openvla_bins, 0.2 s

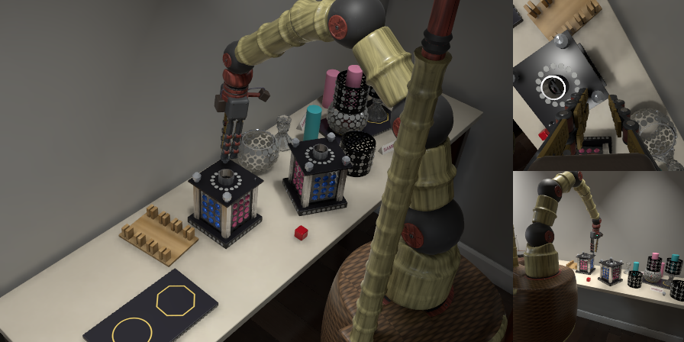R -79 -64 1751, -14 77 62, -32 -63 71, 33. Base. Camera 2056, 5 -76 -65

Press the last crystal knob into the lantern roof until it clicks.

152 108 125 127 131 130 81 128 128 128
